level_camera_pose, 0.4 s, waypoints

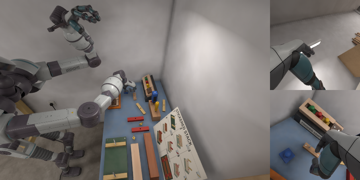R -67 874 861, -15 99 -5, 96 15 22, 11, tips 24 36 133, 26 79 135, 8 54 93. L -205 207 611, 75 54 -38, -42 83 36, 119, tips 21 14 152, 30 -130 154, 6 -130 154. Base. Camera 962, -1 70 71, 100 1 0
R483718465485599495596515522011t500500500i500500500m500500500 L449552403575554462458583536119t500500500i500500500m500500500 B500500500

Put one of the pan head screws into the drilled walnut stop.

R493724471481598495595520525010i500499500m500501500
